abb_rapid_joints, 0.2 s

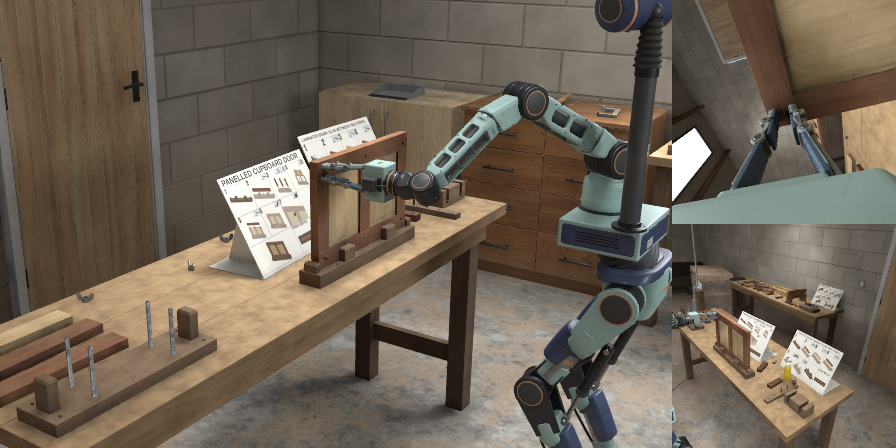R joints -62 54 1 74 71 -68 42, 583 552 312, 100 3 -1, -1 0 -100, 20. Torso joints 347. Base. Camera -702 2341 905, 55 -77 -32, -82 -58 0
MoveAbsJ [-62.4,54.3,1.4,74.2,70.7,-68.2,41.6], vmax, fine, tool0;
g_MoveTo 19.6;
Set_torso [347.4];
Set_base [0.0,0.0,0.0];

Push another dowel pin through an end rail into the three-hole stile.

MoveAbsJ [-63.0,53.6,1.5,75.6,70.9,-69.1,42.1], vmax, fine, tool0;
Set_base [-0.2,0.3,0.0];
